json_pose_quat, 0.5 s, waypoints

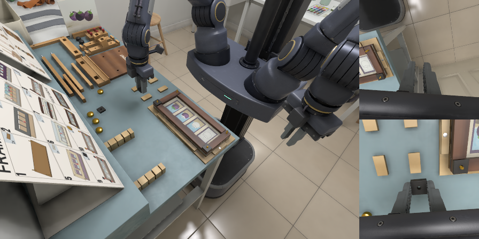R 411 -194 78, 0 0 -100, 0 100 0, 25. L 305 329 215, 1 0 -100, 35 94 0, 13. Base. Camera 742 344 634, -47 -44 -77, -74 67 7
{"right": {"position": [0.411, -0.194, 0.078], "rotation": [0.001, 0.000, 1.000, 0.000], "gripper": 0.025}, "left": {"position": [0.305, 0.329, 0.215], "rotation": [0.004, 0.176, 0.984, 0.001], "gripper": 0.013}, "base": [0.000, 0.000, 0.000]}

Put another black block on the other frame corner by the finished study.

{"right": {"position": [0.318, -0.128, 0.075], "rotation": [-0.001, 0.000, 1.000, 0.001], "gripper": 0.014}, "left": {"rotation": [0.005, 0.177, 0.984, 0.001]}}
